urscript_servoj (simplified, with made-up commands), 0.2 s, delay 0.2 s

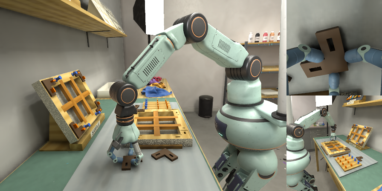R joints -31 51 74 -5 49 74, 512 315 14, 0 0 -100, 76 -65 0, 35, tips 0 -26 132, 22 13 132, -22 13 132. Torso joints 288. Base. Camera 417 848 398, 5 -97 -26, -100 -5 -4
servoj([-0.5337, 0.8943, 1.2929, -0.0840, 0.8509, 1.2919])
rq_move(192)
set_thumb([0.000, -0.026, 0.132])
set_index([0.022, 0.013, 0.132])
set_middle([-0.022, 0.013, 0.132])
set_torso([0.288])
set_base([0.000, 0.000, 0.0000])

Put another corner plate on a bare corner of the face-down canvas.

servoj([-0.5117, 0.8197, 1.3223, -0.0772, 0.9055, 1.0341])
rq_move(218)
set_thumb([0.000, -0.022, 0.131])
set_index([0.017, 0.010, 0.130])
set_middle([-0.018, 0.010, 0.130])
set_base([0.000, 0.000, -0.0001])
